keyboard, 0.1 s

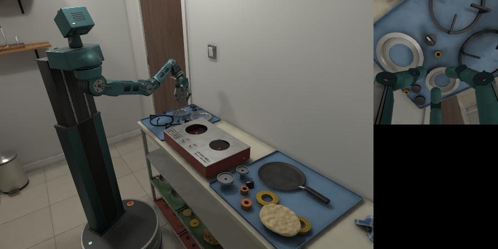R -68 626 1597, 0 100 0, -87 0 49, 36, tips 0 -26 152, 23 13 152, -23 13 152. Base. Camera 789, -3 46 89, 100 7 0

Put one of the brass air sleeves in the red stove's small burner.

> f7
